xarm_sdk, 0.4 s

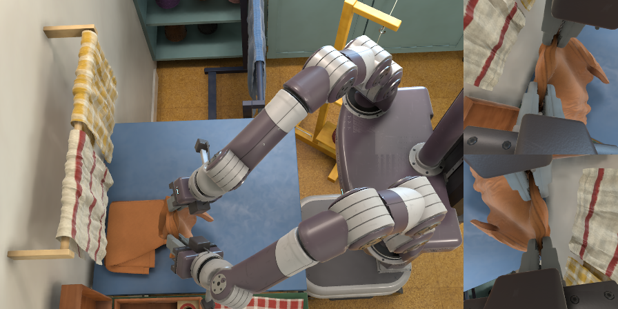R 554 121 1173, 56 -1 -83, 81 21 54, 8. L 559 200 1146, 56 -58 -60, -81 -21 -55, 11. Base. Camera 396 484 2246, 2 -40 -91, -100 5 -5
right.set_servo_cartesian([554.0, 121.2, 1173.1, 146.8, 7.3, 99.9])
right.set_gripper_position(70)
left.set_servo_cartesian([558.5, 199.6, 1145.8, -137.4, -35.7, -103.8])
left.set_gripper_position(102)
base.move(0.0, 0.0, 0.0)

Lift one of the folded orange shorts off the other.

right.set_servo_cartesian([553.1, 120.5, 1173.5, 147.0, 7.5, 99.9])
right.set_gripper_position(57)
left.set_servo_cartesian([557.5, 198.5, 1145.7, -137.4, -35.6, -103.7])
left.set_gripper_position(77)
base.move(-0.1, 0.1, 0.0)
